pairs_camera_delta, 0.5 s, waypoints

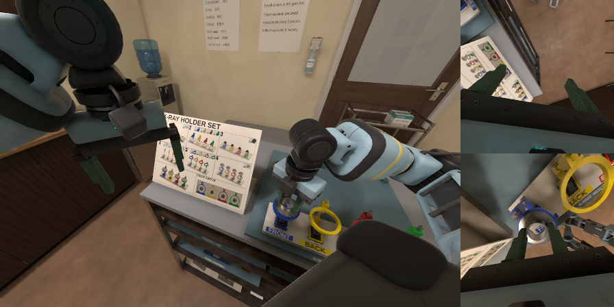R 163 140 434, 1 79 61, 60 48 -64, 38. L -154 38 283, 0 81 59, -89 27 -36, 110. Base. Camera 1358, 0 -81 -59

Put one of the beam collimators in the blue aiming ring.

R: position x=+0 y=+3 z=+0 rotation rx=+2.4 ry=+0.5 rz=-0.6 grip=-9 | L: position x=+1 y=+0 z=+1 rotation rx=-0.1 ry=+0.0 rz=+0.0 | base forward=+0 left=+0 turn_left=+0.0
